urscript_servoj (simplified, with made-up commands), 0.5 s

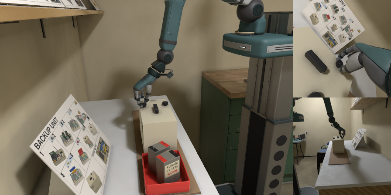R joints 0 55 113 -25 -2, 584 17 185, 1 -2 -100, 100 4 1, 1, tips 3 36 124, 28 60 126, 6 44 70. Torso joints 952. Camera 785 1007 587, -20 -92 -35, -97 23 -5
servoj([-0.0061, 0.9540, 1.9771, -0.4429, -0.0397])
rq_move(252)
set_thumb([0.003, 0.036, 0.124])
set_index([0.028, 0.060, 0.126])
set_middle([0.006, 0.044, 0.070])
set_torso([0.952])

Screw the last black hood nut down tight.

rq_move(255)
set_thumb([0.019, 0.044, 0.121])
set_index([0.018, 0.051, 0.122])
set_middle([0.006, 0.044, 0.069])
